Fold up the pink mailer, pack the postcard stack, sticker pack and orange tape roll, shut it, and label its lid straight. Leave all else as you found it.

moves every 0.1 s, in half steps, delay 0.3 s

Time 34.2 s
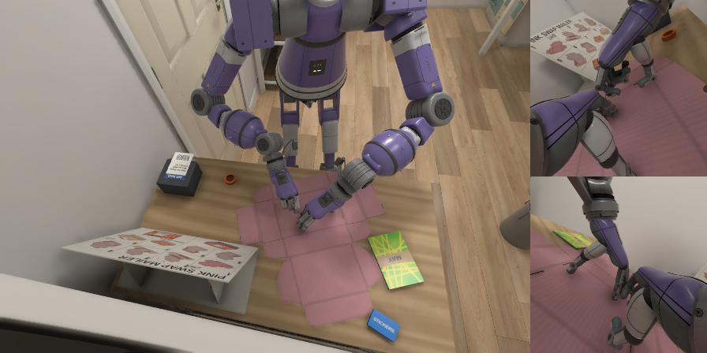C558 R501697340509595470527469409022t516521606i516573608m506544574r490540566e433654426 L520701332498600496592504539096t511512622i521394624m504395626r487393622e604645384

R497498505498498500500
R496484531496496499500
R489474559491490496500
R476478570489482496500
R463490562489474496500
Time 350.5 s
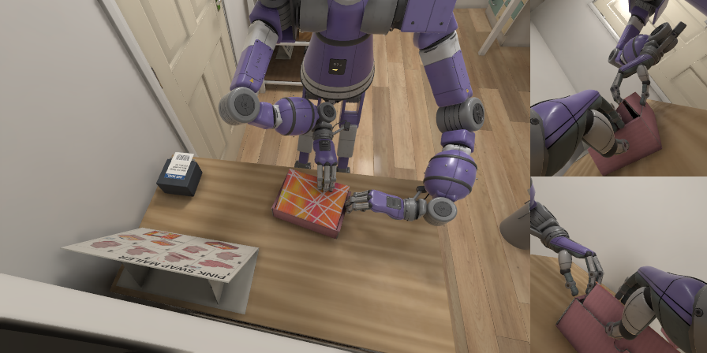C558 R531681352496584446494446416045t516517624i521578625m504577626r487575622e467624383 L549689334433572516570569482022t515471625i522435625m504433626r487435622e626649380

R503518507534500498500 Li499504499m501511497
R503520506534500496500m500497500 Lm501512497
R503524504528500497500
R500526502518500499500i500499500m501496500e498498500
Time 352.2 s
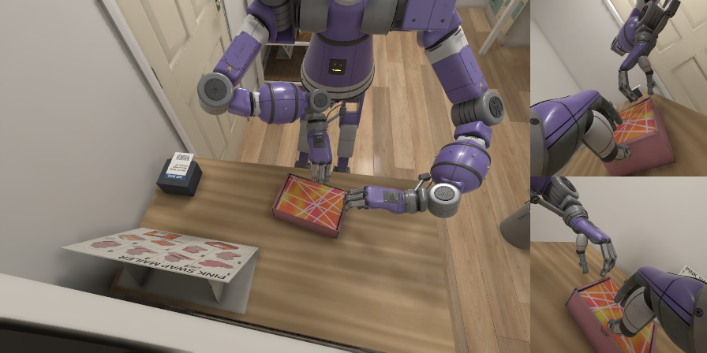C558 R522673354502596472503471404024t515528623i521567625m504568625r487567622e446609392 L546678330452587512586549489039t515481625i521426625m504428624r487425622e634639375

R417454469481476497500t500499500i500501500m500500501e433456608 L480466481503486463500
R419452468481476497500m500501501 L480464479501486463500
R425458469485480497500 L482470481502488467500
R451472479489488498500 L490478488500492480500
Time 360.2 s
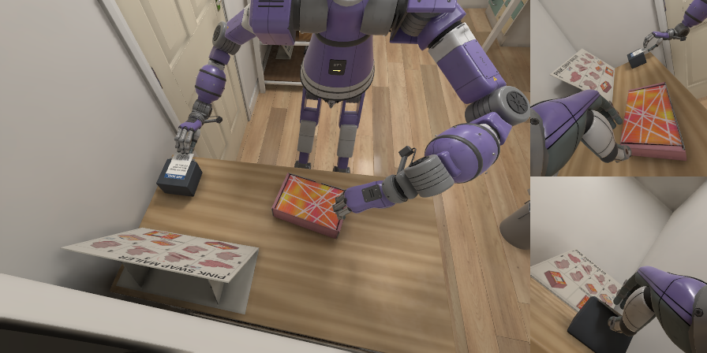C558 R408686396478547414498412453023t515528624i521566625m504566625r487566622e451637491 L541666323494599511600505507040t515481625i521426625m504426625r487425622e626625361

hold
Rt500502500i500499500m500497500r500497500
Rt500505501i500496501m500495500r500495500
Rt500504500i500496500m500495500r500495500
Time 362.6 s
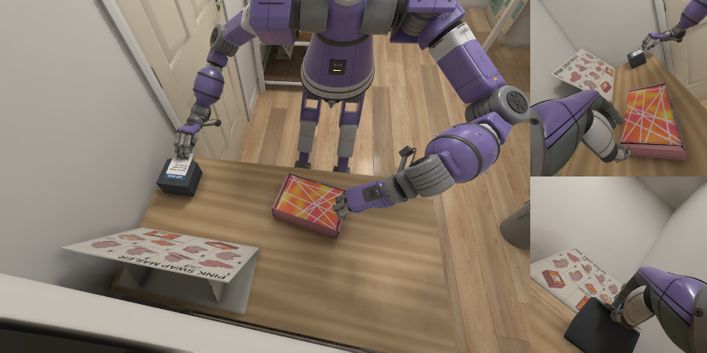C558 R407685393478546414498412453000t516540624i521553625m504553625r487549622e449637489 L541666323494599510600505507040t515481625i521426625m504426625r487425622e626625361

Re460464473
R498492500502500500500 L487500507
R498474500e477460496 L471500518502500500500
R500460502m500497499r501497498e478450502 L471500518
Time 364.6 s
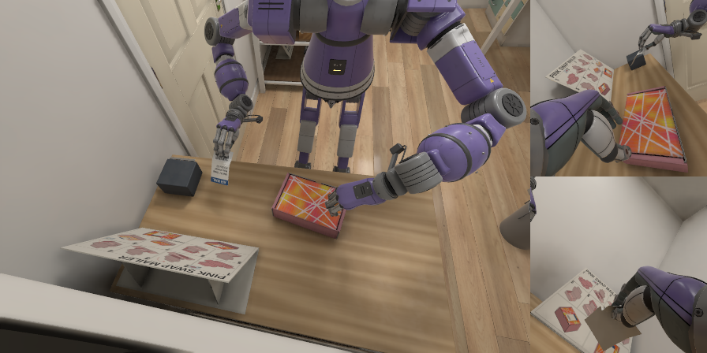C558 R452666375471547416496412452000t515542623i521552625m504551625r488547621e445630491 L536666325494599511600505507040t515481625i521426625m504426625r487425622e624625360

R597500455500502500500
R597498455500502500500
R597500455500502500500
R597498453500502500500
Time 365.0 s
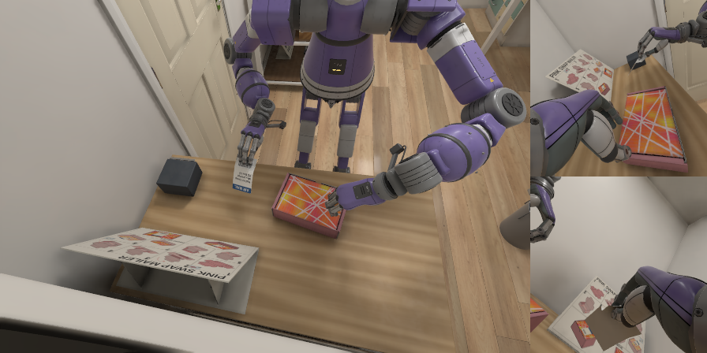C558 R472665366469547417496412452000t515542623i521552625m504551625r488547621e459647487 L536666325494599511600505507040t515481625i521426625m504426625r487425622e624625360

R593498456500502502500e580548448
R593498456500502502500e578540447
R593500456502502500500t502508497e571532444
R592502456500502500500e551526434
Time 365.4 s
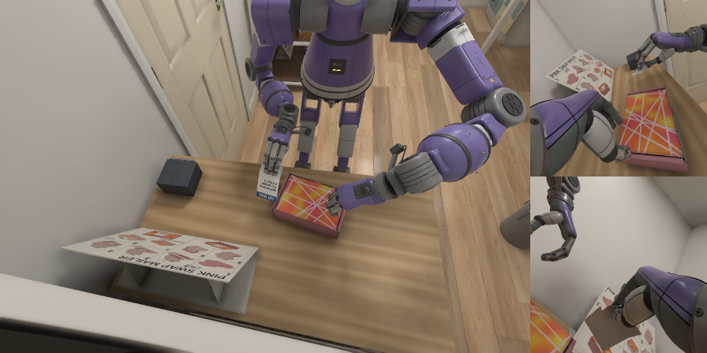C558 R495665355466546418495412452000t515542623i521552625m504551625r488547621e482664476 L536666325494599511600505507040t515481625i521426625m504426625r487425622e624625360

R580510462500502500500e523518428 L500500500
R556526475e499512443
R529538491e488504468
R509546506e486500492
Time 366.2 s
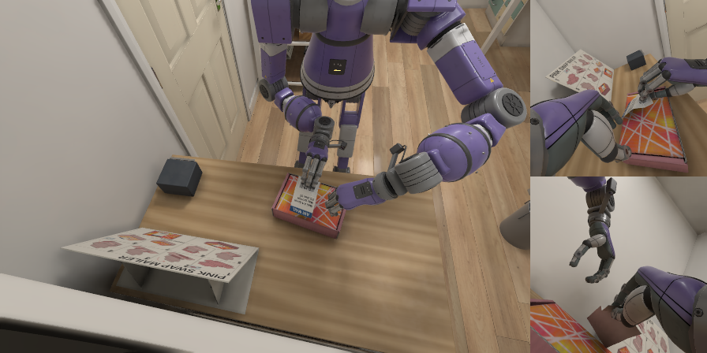C558 R517674347464546419494412452000t516542623i521552625m504551625r488547621e491670459 L536666325494599511600505507040t515481625i521426625m504426625r487425622e624625360

hold
R500502500502500500500
hold
hold
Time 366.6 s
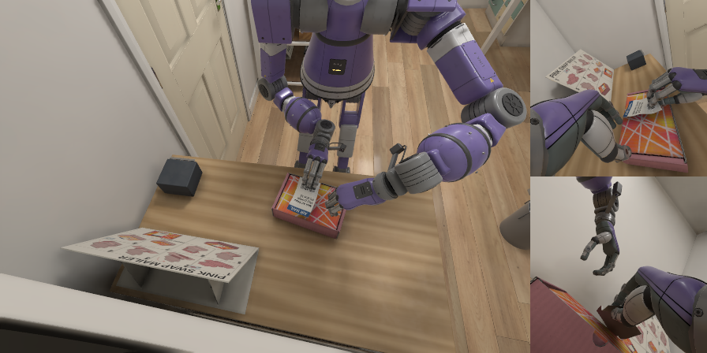C558 R518679349464546419495412452000t516542623i521552625m504551625r488547621e491670460 L536666325494599511600505507040t515481625i521426625m504426625r487425622e624625360

hold
hold
hold
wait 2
R500500500501496506500
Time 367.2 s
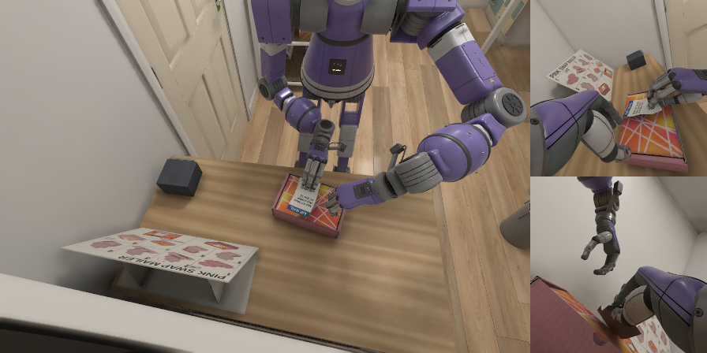C558 R518679349464547420494413452000t516542623i521552625m504551625r488547621e491670460 L536666325494599511600505507040t515481625i521426625m504426625r487425622e624625360

R500500500504494511500
R500500500505492513500
R500502500505492513500
R500502500505490513500
R500500502504490511500
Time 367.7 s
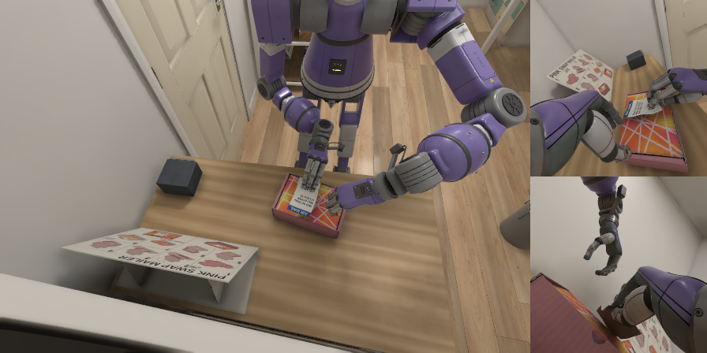C558 R518679349464546419502414450000t516542623i521552625m504551625r488547621e489670460 L536666325494599511600505507040t515481625i521426625m504426625r487425622e624625360

R498500502503494507500
hold
Rt503507497i499495498m500499500
hold
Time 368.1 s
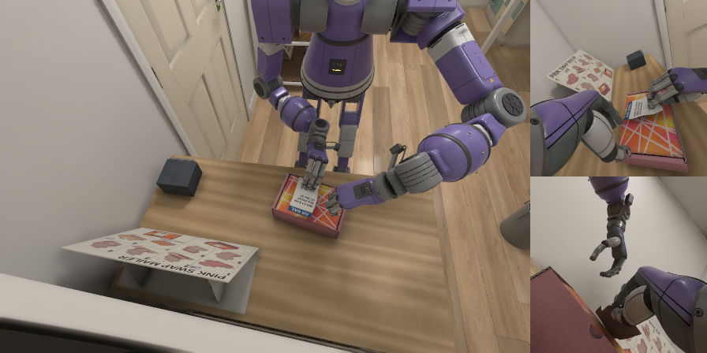C558 R518680349465546418512416447000t516542623i521552625m504551625r488547621e486669461 L536666325494599511600505507040t515481625i521426625m504426625r487425622e624625360

L494502501
R500500500500498502500 L466512513
R498500500500494502500 L437524522
R496500501500492502500 L420530529
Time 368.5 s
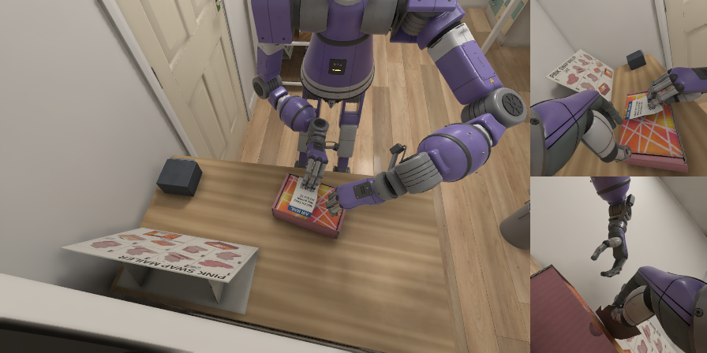C558 R518680349465546418512416447000t516542623i521552625m504550625r488547621e486669461 L536666325494599511600505507040t515481625i521426625m504426625r487425622e624625360

R496500501501492504500 L420530529
R498500500502494502500 L426534528
L435540524
L455548519e466518502
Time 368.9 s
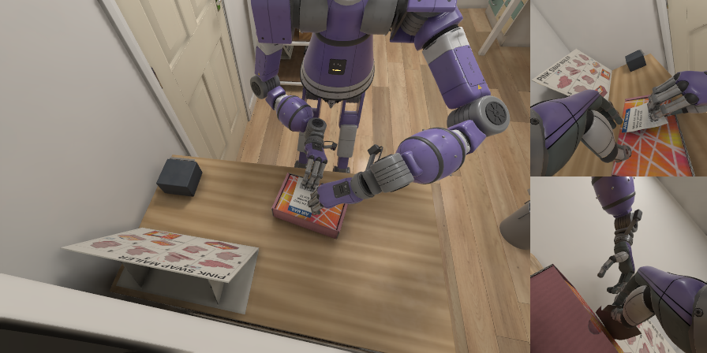C558 R518680349468546417516416448000t516542623i521552625m504550625r488547621e483668461 L521672331494599512600505507040t515481625i521426625m504426625r487425622e613630358

L472550515
L489534508
L498514502
L500512498
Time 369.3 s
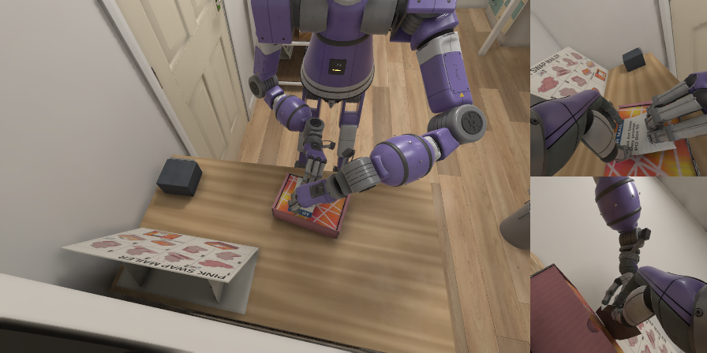C558 R518680349469546417517417447000t516542623i521552625m504550625r488547621e482668462 L511680334494599512600505507040t515481625i521426625m504426625r487425622e606633358

L500522500
L500528500
L502534502
L503534504
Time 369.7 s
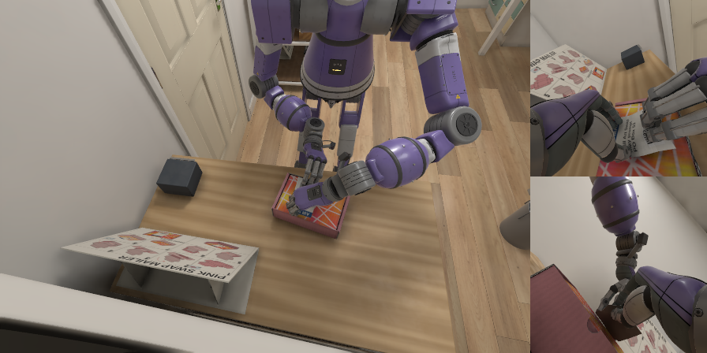C558 R518680350469546417517417447000t516542623i521552625m504550625r488547621e482668462 L510684335494599511600505507041t515481625i521426625m504426625r487425622e605635359

Lt499496499
Lt499495499i500501500m500501500
Rt502510497i500496499 Lt499491499i500503500m500502500
Lt500487499i500506500m500503500
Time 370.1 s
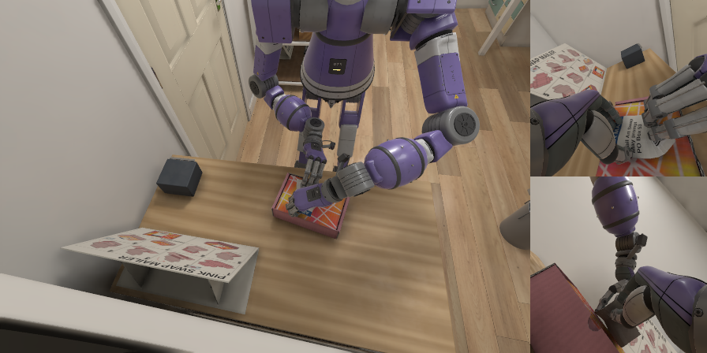C558 R518680350469546417517417447000t516540623i521552624m504550625r488547621e482668462 L510685335495599511600504507043t516484624i521426625m504426625r487425622e604635359

Li500505499
Rt501508498i500497499
Rt500503499i500499499
Rt500499500i500501500m500501500r500501500 Lt499489499i500499500
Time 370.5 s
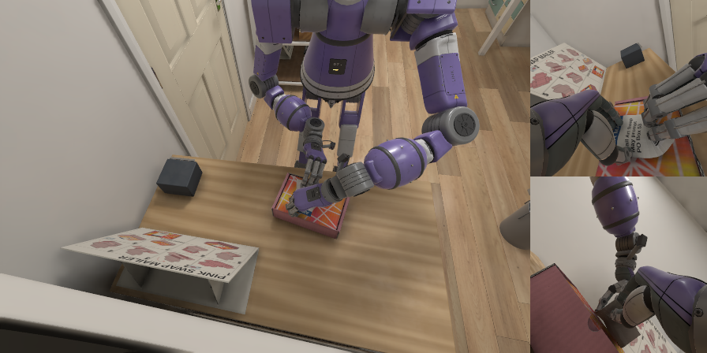C558 R518680350469546417517417447000t516540624i521552625m504550625r488547621e482668462 L510685335495599511600504507041t516483624i521430625m504425625r487425622e604635359

Ri500502500m500502500r500502500 Lt499490500i500498501
Rt501500499i500503500m500503500r500503500 Lm500503500
Rt500501499i500503500m500503500r500503500 L503530504t499491499
Rt500498498i500507500m500507500r500507500 Lt499491499m500502500
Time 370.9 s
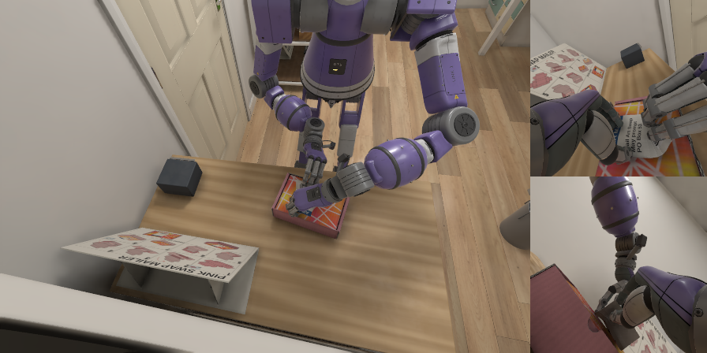C558 R518680350469546417517417447000t516536625i521552625m504551625r488547621e482668462 L510685335494599511600505507040t517483624i521432624m504425625r487425622e604635359

Rt499494499i500509501m500511500r500513501 Lt499493499i500499500
Rt499494499i500508501r500510500
Rt498495499r499509500 Lr500503500
R500502500502500500500t498496500i500502500 Lt499492500m500503501r500507500
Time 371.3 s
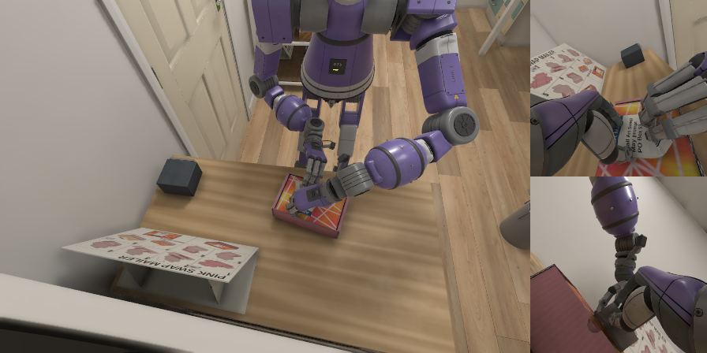C558 R518680350469546417517417447014t516530624i521559625m504559625r488555621e482668461 L510685335494599511600505507040t517483624i521430625m504425624r487425622e604636359

R501500506511500496500 Lt499490500i500501500
R505498513524500489500t500502501e517498525 Lt499489499i500502499m500504500
R508496521530500486500t501504500 Lm500503500
R508492523530500486500t501504500 Lt499491499i501500500
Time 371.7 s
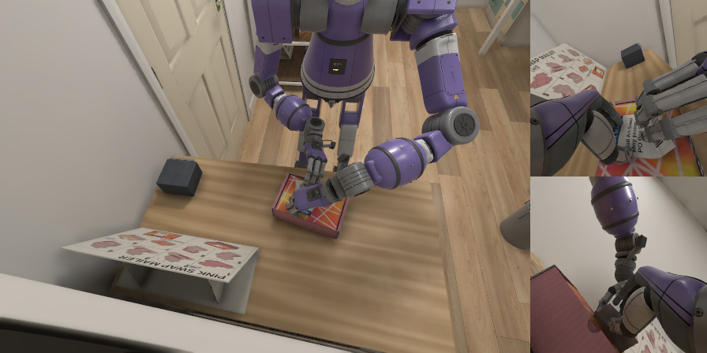C558 R518680350469549419516418445024t514525624i521564625m504564625r487564621e483668463 L510685335494599511600505507041t517483624i521429625m504426625r487431622e604636359

R501484528526500489500 Li500499500
R490474532522500490500e483492515 Lt498492499m500503500
R478466537519500492500e457488510 Li500499500
R466464537515500493500e445484510
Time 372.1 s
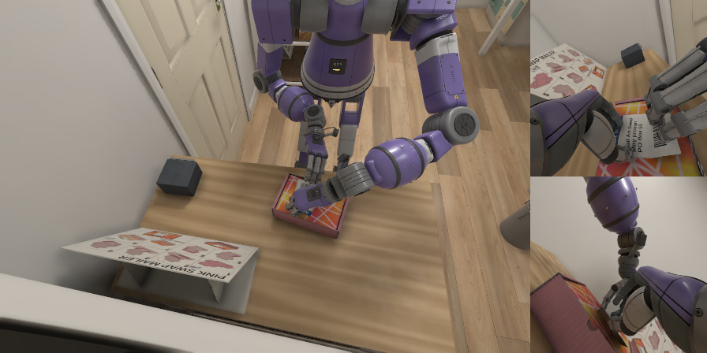C558 R520679355474566429509429430020t515529624i521564625m504564625r487564621e486668468 L510685335494599510600505507040t517483624i521430625m504425625r487432622e604636359

R441470533 L503530504502500500500t499490499i500500501
R416478528 Lt499489499i500501500m500504500
R403484524 Li500502500
R400486519 L503526506
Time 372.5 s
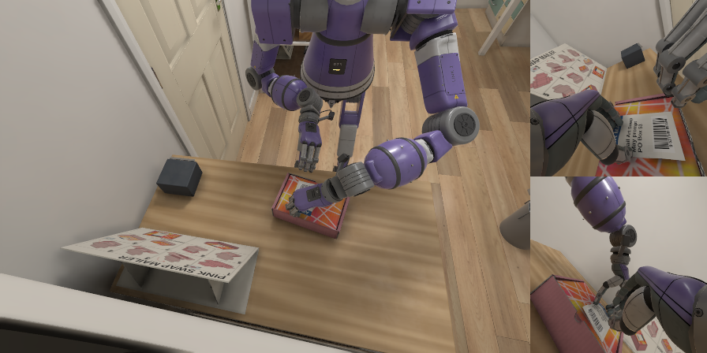C558 R513672365478576438506438422020t515529624i521564625m504564625r487564621e475663472 L510685335494599510600505507041t517483624i521429625m504425624r487432622e604636359

R399486505e410432519 L505508507
R403486494e422434509 L508488511t499491499i500499500m500503500
R437490491e451456501 L513484526t499494499i500498500
Re482482499 L520486539t499501500i500497500
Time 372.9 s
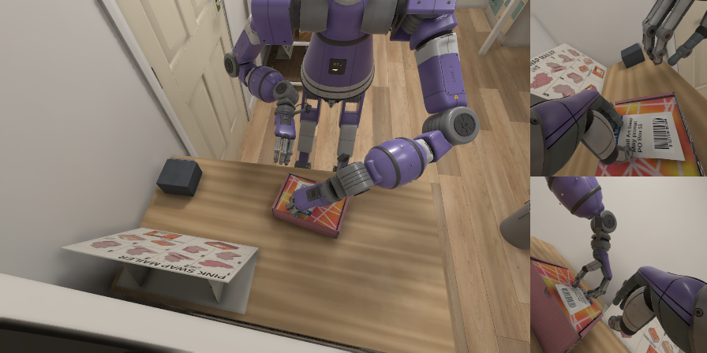C558 R492668368479576438506438422020t515529624i521564625m504564625r487564621e454650477 L510685335495599510600505507038t516481624i521431625m504425625r487432622e604636359

L524498550t499508502i500495501m500497501r500493500
L524502550t500508502
L518512539t500508501
L511522524t501503500
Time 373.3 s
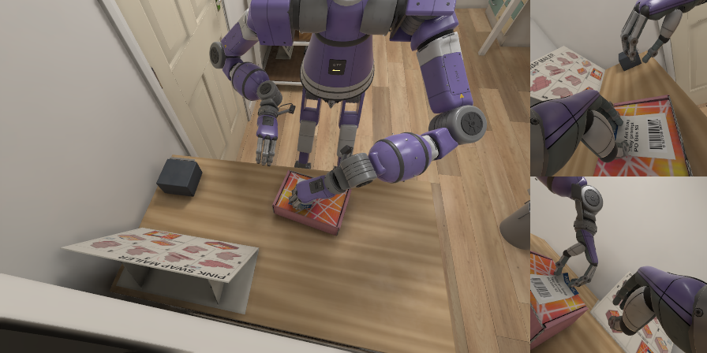C558 R484667367479576438506438422020t515529624i521564625m504564625r487564621e448644477 L514682342494599511600505507034t515477624i521428625m504428625r487430622e611636361

L506528511t500499500
L503530506
R500502500 L503528504t500497500
R498502498502500500500
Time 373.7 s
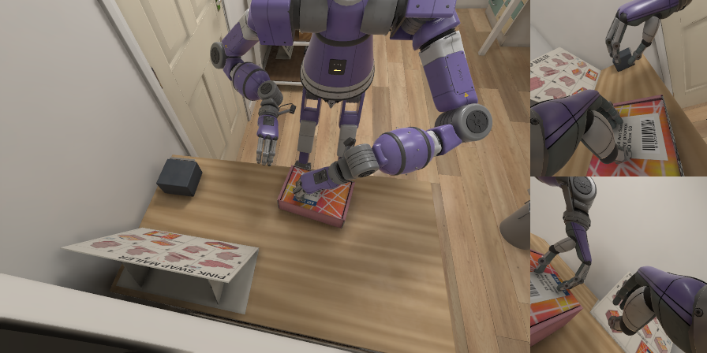C558 R484667367478575438506438422020t515529624i521564625m504564625r487564621e448644477 L516685348494599511600505507043t515483624i521426626m504426625r487425622e614637363

L500528502t501497500
Lt501496500m500501500
R500500498 L502528502
Lt501494501
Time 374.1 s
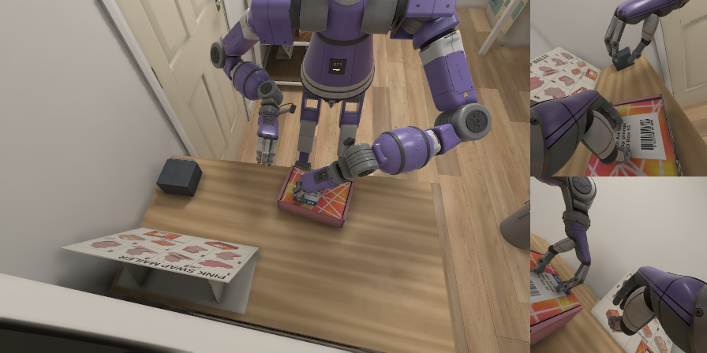C558 R484667368478576439506438422020t515529624i521564625m504564625r487564621e448644477 L516685348495599510600505507043t514483624i521426626m504426625r487425622e614638363

hold
hold
Lt502493500
R497502496 Lm500500501
hold
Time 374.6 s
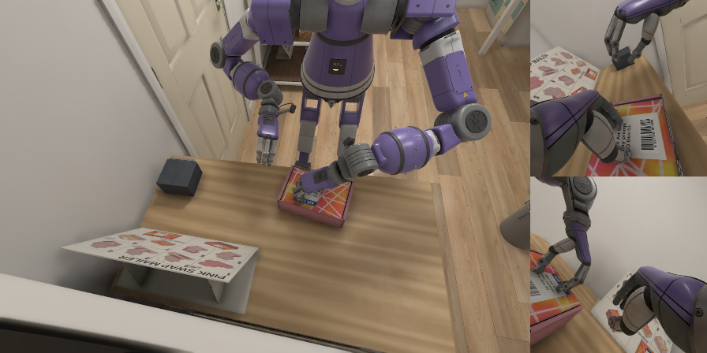C558 R484667368478576439506438422020t515529624i521564625m504564625r487564621e448644477 L516685348495599510600504507042t515483625i521426626m504426625r487425622e614638363

Lt502492500
Lm499500501
Lt502492499
L502514502t502491499
L502486502
L507468513
L514466532t499503500
L518486543t499506500m501500499
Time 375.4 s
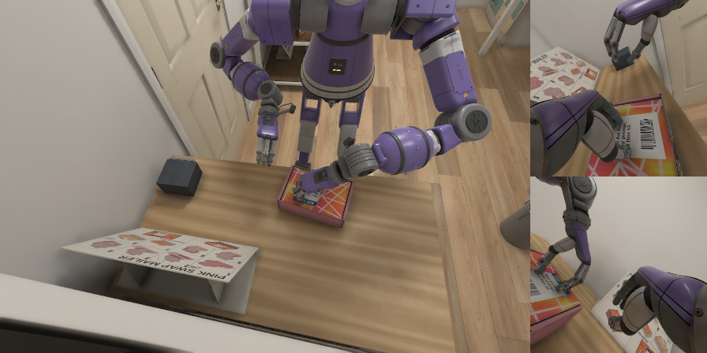C558 R484667367478576439506438421020t515529624i521564625m504564625r487564621e448644477 L517684348495599511600504507035t516476624i521426626m503425626r487425622e614637363

L514498530
hold
hold
hold
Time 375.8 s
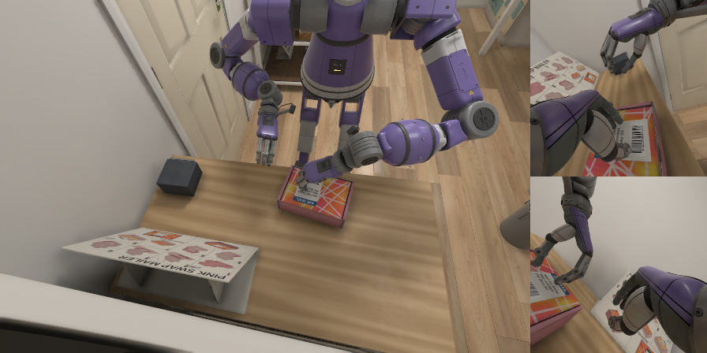C558 R484667367478576438506438422020t515529624i521564625m504564625r487564621e448644477 L519680355494599511600505507039t516479624i521425626m504426625r487425622e619637364

R500500500 L505520513500498500500
L509538525
R500502500 L508544521500498500500
L503536507
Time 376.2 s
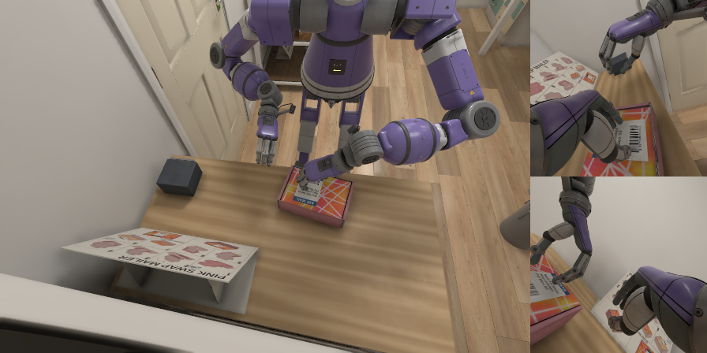C558 R484667367478576439506438422020t515529624i521564625m504564625r487564621e448644477 L520681355494599511600505508040t515480624i521425626m504426625r487425622e619637365

R500502500 L502524500
Lt499500501
Lm499500501
hold
